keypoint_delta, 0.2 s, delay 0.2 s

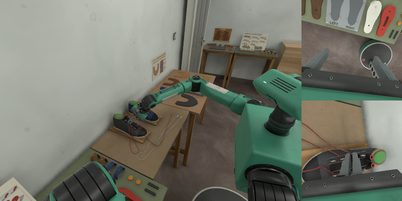R -154 690 806, -66 75 -5, -71 -60 37, 5. L -103 450 117, 0 100 0, 41 0 91, 110. Base. Camera 817, -1 54 84, 100 2 0

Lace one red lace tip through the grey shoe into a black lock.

R499505507496496502504503497 L500500500500500500500500500 B500500500
